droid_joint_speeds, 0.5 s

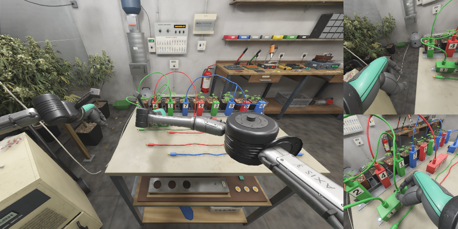R joints 89 -3 -99 62 -150 77 -28, 667 95 64, 59 37 -72, 53 -85 0, 0, tips 16 38 124, 16 59 125, 6 45 62, -10 43 56, -22 42 51. L joints 91 79 -84 122 47 -62 91, 542 298 130, 29 -24 -93, -84 -52 -13, 13, tips 15 -27 124, 15 -66 125, 6 -43 74, -10 -40 66, -21 -39 60. Torso joints 242. Base. Head 0 28. Camera 145 -1 451, 82 0 -58, 0 -100 0

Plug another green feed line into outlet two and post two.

[-0.01, -0.01, -0.01, -0.02, -0.01, -0.01, 0.01, 1.00, 0.000, 0.000, 0.000, 0.000, 0.000, 0.000, 0.000, 0.000, 0.000, 0.000, 0.000, 0.000, 0.000, 0.000, 0.000, 0.00, 0.00, 0.00, -0.01, 0.00, 0.00, 0.00, 0.87, 0.000, 0.000, 0.000, 0.000, 0.000, 0.000, 0.000, 0.000, 0.000, 0.000, 0.000, 0.000, 0.000, 0.000, 0.000, 0.000, 0.000, 0.000, 0.000, 0.00, 0.00]
